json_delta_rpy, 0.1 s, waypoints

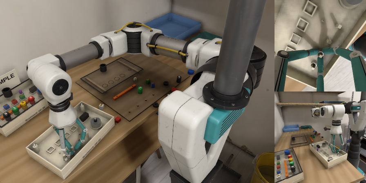R 380 177 40, 0 0 -100, -98 -22 0, 11, tips 0 -11 199, 10 6 199, -11 7 199. Base. Camera -127 376 711, 54 -55 -64, -71 -70 0

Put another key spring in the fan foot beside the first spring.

{"arm": {"position": {"x": 0.2, "y": -0.1, "z": -3.4}, "grip": 0.00, "thumb": {"thumb_x": 0.0, "thumb_y": 4.3, "thumb_z": -1.2}, "index": {"index_x": -5.8, "index_y": -4.0, "index_z": -2.4}, "middle": {"middle_x": 6.8, "middle_y": -3.9, "middle_z": -2.3}}, "base": {"forward": 0.0, "left": 0.4, "turn_left": 0.0}}
